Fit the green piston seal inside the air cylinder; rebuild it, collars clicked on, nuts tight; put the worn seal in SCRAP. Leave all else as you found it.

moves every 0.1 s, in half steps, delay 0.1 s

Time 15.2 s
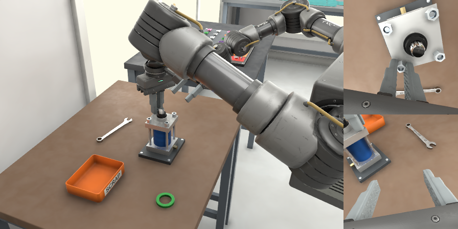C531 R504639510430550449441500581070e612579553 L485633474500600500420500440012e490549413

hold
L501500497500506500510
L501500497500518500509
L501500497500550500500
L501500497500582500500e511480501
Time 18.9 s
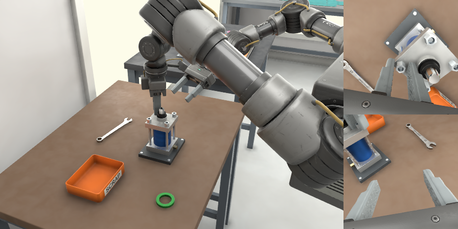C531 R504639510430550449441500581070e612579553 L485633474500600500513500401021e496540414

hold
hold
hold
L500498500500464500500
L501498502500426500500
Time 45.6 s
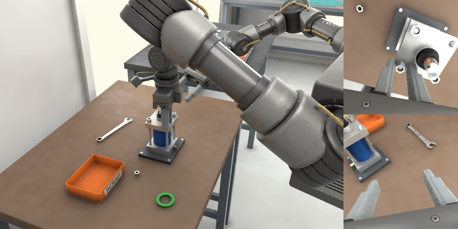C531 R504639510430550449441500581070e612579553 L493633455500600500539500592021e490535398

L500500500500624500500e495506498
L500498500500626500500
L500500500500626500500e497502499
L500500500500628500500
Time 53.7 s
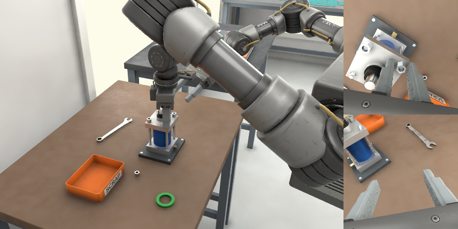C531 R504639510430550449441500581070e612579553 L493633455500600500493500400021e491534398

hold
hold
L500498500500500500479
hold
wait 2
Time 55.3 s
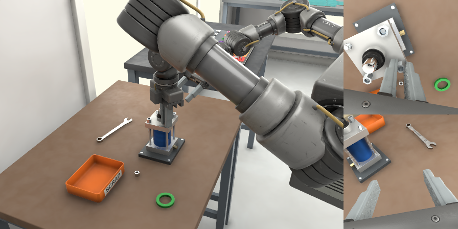C531 R504639510430550449441500581070e612579553 L493632455500600500560500420012e488537397

L500500500500382500500e490516497
L500500500500384500500
L500500500500382500500
L500500500500382500500
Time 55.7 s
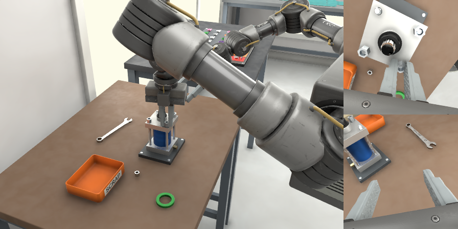C531 R504639510430550449441500581070e612579553 L493632455500600500598500480012e486541397

L500500500500382500500
L500500500500384500500e492512501
L500500500500384500500
L500500500500384500500e503494501
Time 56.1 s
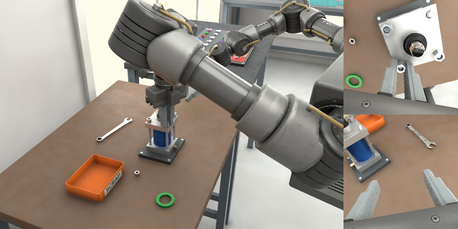C531 R504638510430550449441500581070e612579553 L493632455500600500575500567012e483545396

L498500501500382500500
L498500501500382500500e502500499
L498500501500384500500e504494501
L498500501500382500500
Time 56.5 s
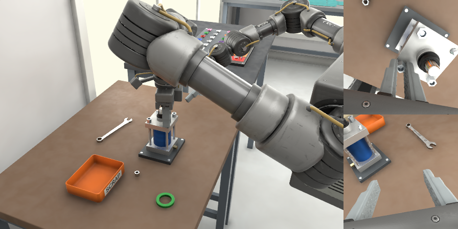C531 R504639510430550449441500581070e612579553 L493632455500600500502500600012e483545396

L498500501500382500500e498502501
L497500499500382500500e504494501
L499500498500384500500
L499500498498382501500e501502502
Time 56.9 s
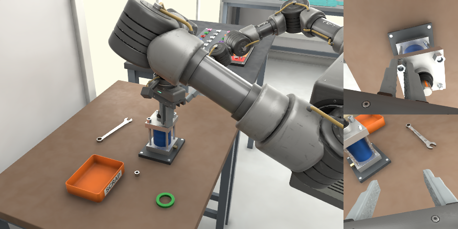C531 R504639510430550449441500581070e612579553 L493632455500600500428500569012e483544396

L499500498500382500500e503494503
L499500498500384500500
L499500498500388500500e496508501
L499500498500400500500
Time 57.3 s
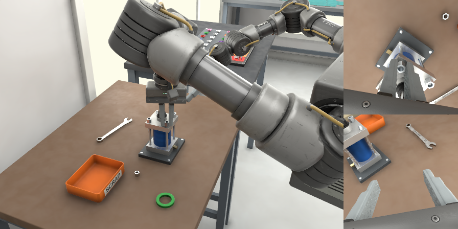C531 R504638510430550449441500581070e612579553 L493632455500600500400500504012e483544396

L499500498500438500500
hold
hold
hold
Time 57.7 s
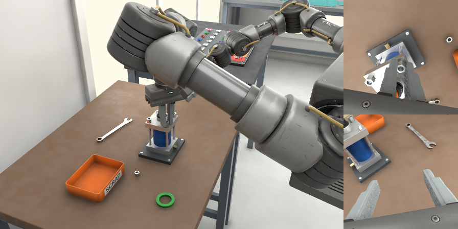C531 R504639510430550449441500581070e612579553 L493632455500600500409500458012e482546396

L499500498500506500510
L499500498500518500509
L499500498498548501500
L500500500500578500500e510484503
L501500502500602500500
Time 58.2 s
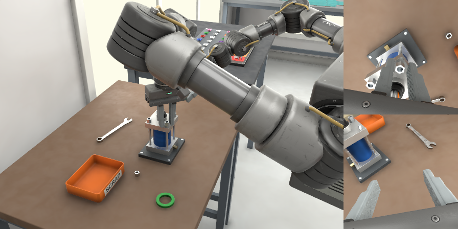C531 R504639510430550449441500581070e612579553 L493632454500600500404500472021e483546396

L503498501500614500500
L502500499500620500500e511482502
L500500500500620500500
L500500500500622500500
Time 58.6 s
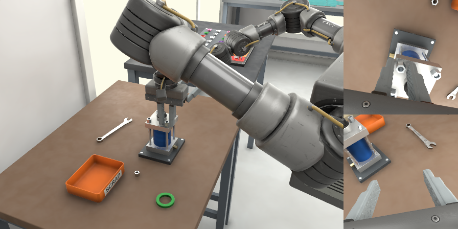C531 R504639510430550449441500581070e612579553 L493632455500600500412500547021e485542396

L500498500500622500500e513480502
L500498500500620500500
L500500500500620500500
L500500500500622500500e516480503
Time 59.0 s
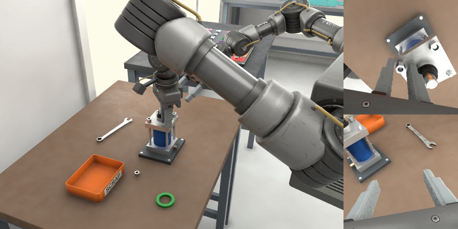C531 R504639510430550449441500581070e612579553 L493632455500600500467500594021e487538397

L500500500500622500500
L502498499500622500500e506492500
L502500499500622500500
L499500498500622500500
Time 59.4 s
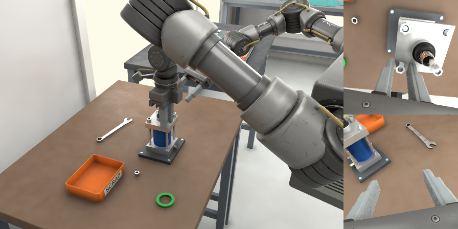C531 R504639510430550449441500581070e612579553 L493632455500600500559500581021e490535398

L497500499500620500500e497502499
L500498500500620500500
L500500500500622500500e496504499
L500500500500616500500
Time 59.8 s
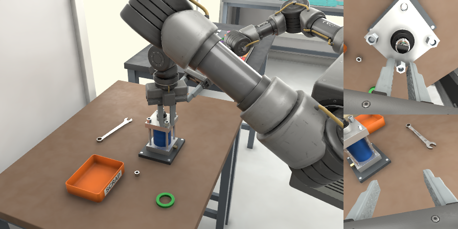C531 R504639510430550449441500581070e612579553 L493632455500600500598500520021e490535398

L502500499500602500500
L500500500500564500500
hold
hold
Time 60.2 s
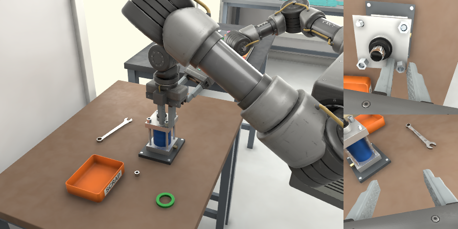C531 R504639510430550449441500581070e612579553 L493632455500600500583500444021e491534398

hold
L500500500500500500479
hold
hold
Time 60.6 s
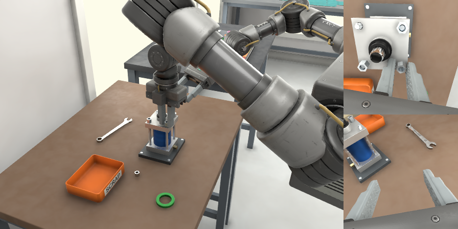C531 R504639510430550449441500581070e612579553 L493632455500600500582500442013e491534398

hold
hold
hold
L500500500500464500500
L499500498500428500500
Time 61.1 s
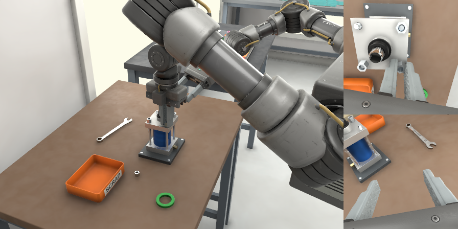C531 R504639510430550449441500581070e612579553 L493632455500600500582500442012e491534398

L499500498500402500500
L499498498500392500500
L500498500500386500500
L500498500500384500500
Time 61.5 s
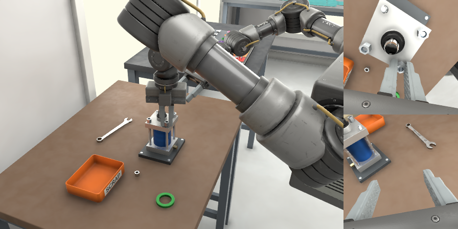C531 R504639510430550449441500581070e612579553 L493632455500600500600500500012e488537397

L500498500500384500500
L500498500500386500500e490514497
L500498500500384500500
L500498500500386500500
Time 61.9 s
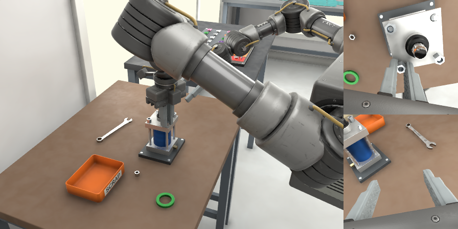C531 R504639510430550449441500581070e612579553 L493632455500600500569500572012e485541397

L500498500500386500500e490514497
L500498500500386500500
L500498500500386500500e499500498
L499496498500386500500e504492499
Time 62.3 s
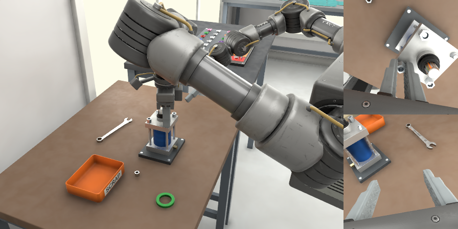C531 R504639510430550449441500581070e612579553 L493632455500600500495500600012e483545396

L499496498501384502500
L499496498500384500500e502496499
L500496500500386500500e506490500
L500494500500384500500
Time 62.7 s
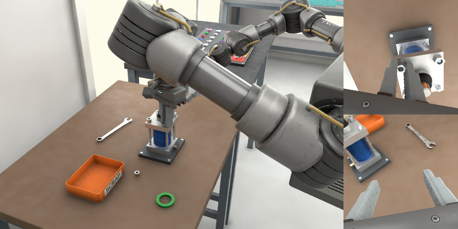C531 R504639511430550449441500581070e612579553 L493632455500600500424500565012e483544396

L500494500500384500500e502496499
L500492500500386500500e504490501
L499492498500392500500e503494501
L499492498500404500500
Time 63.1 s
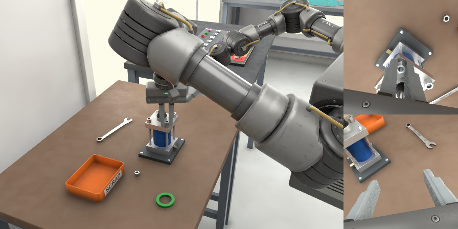C531 R504639510430550449441500581070e612579553 L493632455500600500400500490012e484544396

L500496500500440500500
hold
L500502500498496501500
hold
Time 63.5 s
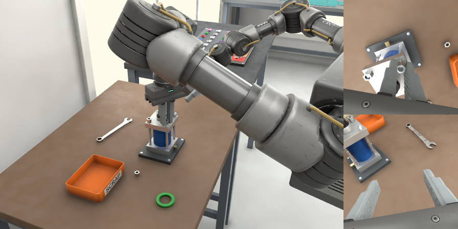C531 R504639510430550449441500581070e612579553 L493631455500600500415500447012e483544396

L502500499500500500500
hold
L499490496500510500500
L494474489500526500500
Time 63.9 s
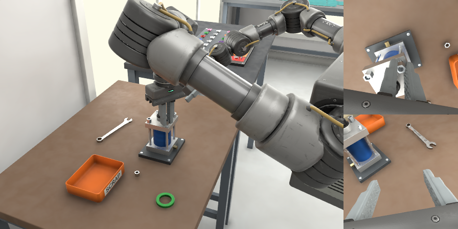C531 R504639510430550449441500581070e612579553 L493631455500600500415500447012e483544396

L487472475500552500500
L476488455500580500500e494480453
L468514445500600500500e489492449
L466532444500610500500e483504451
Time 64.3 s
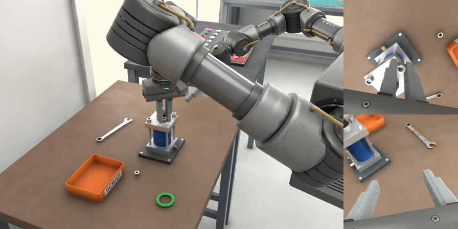C531 R504639511430550449441500581070e612579553 L490627450500600500402500479012e483541391

L472546450500610500500e482514460
L477552457500610500500e481520469
L478558461500612500500e483522476
L479560465500612500500e483526481
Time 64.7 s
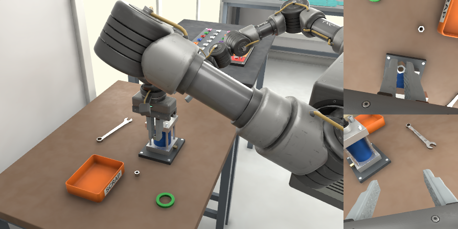C531 R504639510430550449441500581070e612579553 L484636440500600500415500553012e480543382

L483564468500610500500e474546481
L485566474501610502500
L488566479501606502500e475556490
L491562486500596500500e479554495
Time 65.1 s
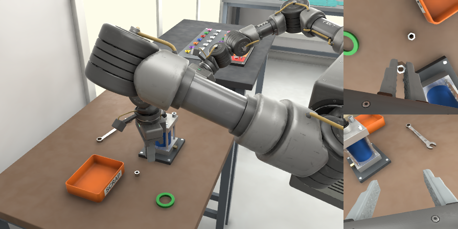C531 R504639510430550449441500581070e612579553 L481649433500600500477500597012e475551378

L495554491500570500500
L499546496500536500500
L500532500
hold
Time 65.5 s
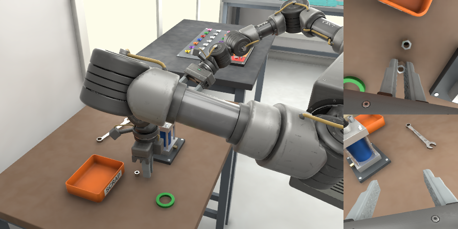C531 R504639510430550449441500581070e612579553 L479660431500600500527500596012e472560378

hold
L500502500
hold
L500502500500500500510
L500502500500500500509
hold
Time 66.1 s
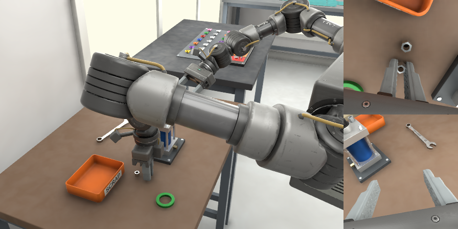C531 R504639510430550449441500581070e612579553 L479662431500600500527500596012e471561379

hold
hold
hold
L500476500500512500500
L501450504500530500500
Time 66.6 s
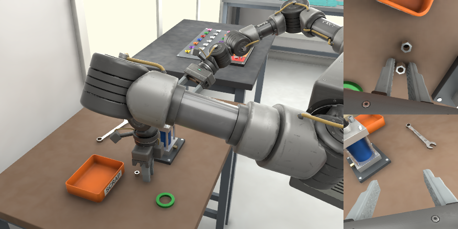C531 R504639510430550449441500581070e612579553 L479662431500600500527500596021e471562379

L500430513500562500500
L502424523500590500500e524440509
L500424532500606500500e529436517
L500426538500610500500e531438523
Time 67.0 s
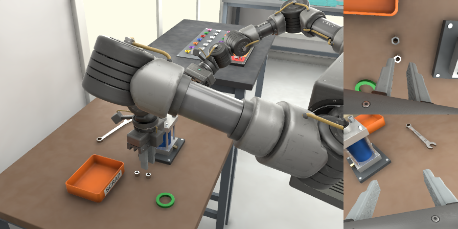C531 R504639510430550449441500581070e612579553 L479652432500600500555500584021e474553379

L501428544500610500500e534442531
L500430549500610500500e535452534
L502436554500610500500e528470539
L502442561500610500500
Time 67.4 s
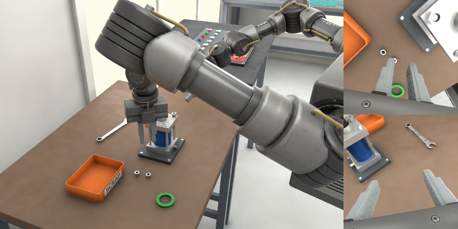C531 R504639510430550449441500581070e612579553 L479637441500600500598500522021e481541384

L500456568500610500500
L500472572500606500500
L501498559500586500500e524502557
L502522537500560500500e505522539
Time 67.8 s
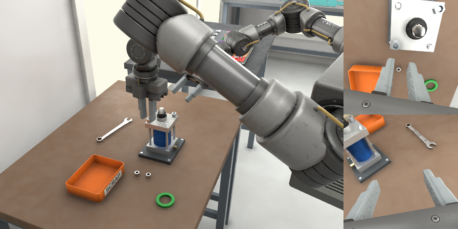C531 R504639510430550449441500581070e612579553 L479626455500600500580500440021e488536396

L499538515500532500500
L498538505
L500524500
L502510499
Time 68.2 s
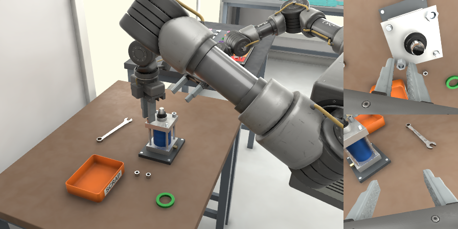C531 R504639510430550449441500581070e612579553 L479632460500600499560499420021e488540402

hold
hold
hold
L500500500500502500479
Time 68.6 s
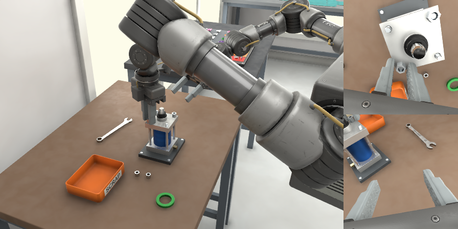C531 R504639510430550449441500581070e612579553 L480633460500600500560500420021e488541402

hold
L500500500500500500500
hold
hold
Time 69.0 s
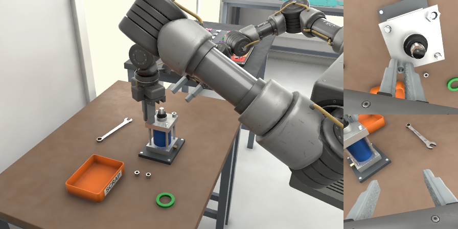C531 R504639510430550449441500581070e612579553 L480633460500600499560500420012e488541402

hold
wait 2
L500500500500462500500
L500498500500422500500
L499498498500392500500
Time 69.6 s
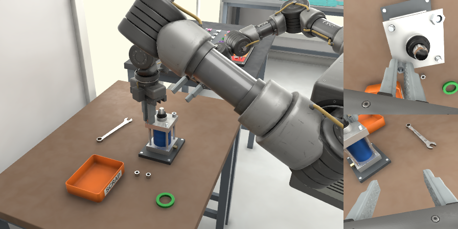C531 R504639510430550449441500581070e612579553 L480633460500600500572500431012e487542402

L499498498500382500500
L499498498500376500500
L500498500500374500500e490514497
L500498500500374500500e497502499
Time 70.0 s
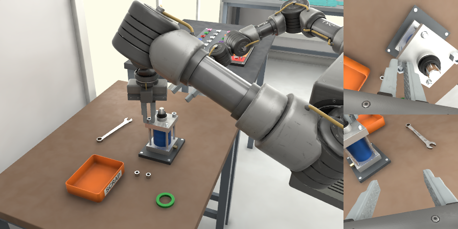C531 R504639511430550449441500581070e612579553 L480633460500600500600500507012e484547401

L500498500501374502500e499500498
L500498500500374500500e501496497
L500498500500376500500e500498500
L500498500500376500500e500498500
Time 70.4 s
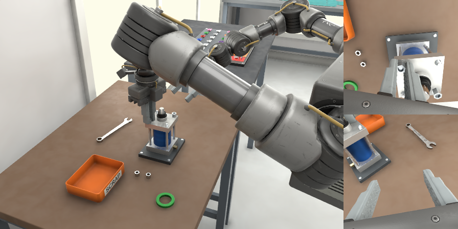C531 R504639510430550449441500581070e612579553 L480633460500600500557500582012e484547400

L500498500500376500500e500500500
L500498500500374500500e503498501
L500498500500376500500e500500500
L500498500500374500500e503496501
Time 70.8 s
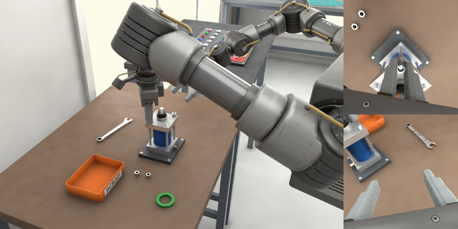C531 R504639510430550449441500581070e612579553 L480633460500600500473500596012e484547400

L500498500500376500500e501500502
L500498500500376500500e503498501
L500498500500374500500e501500502
L500498500500374500500e501498502
